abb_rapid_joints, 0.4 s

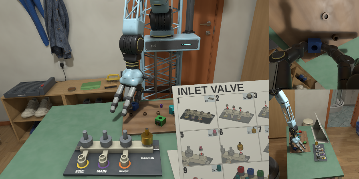R joints 12 38 -5 123 9 16 2, 586 -156 42, 5 -2 -100, 89 -46 5, 29, tips 0 -27 176, 30 123 158, 0 26 178, -30 123 158. Torso joints 555. Base. Camera 1335 -63 458, -90 -10 -42, -9 99 -6
MoveAbsJ [12.3,38.4,-4.7,122.7,9.3,16.2,2.4], vmax, fine, tool0;
g_MoveTo 29.5;
Set_thumb [0.0,-26.9,176.1];
Set_index [30.3,123.4,158.0];
Set_middle [0.0,25.9,178.2];
Set_ring [-30.3,123.5,157.9];
Set_torso [554.7];
Set_base [0.0,0.0,0.0];

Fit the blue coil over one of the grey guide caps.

MoveAbsJ [11.3,37.5,-5.9,121.9,10.1,18.0,4.3], vmax, fine, tool0;
g_MoveTo 13.5;
Set_thumb [0.0,-11.3,170.7];
Set_index [30.3,110.6,168.1];
Set_middle [0.0,2.5,169.9];
Set_ring [-30.3,110.6,168.0];
Set_base [-0.1,0.0,0.0];
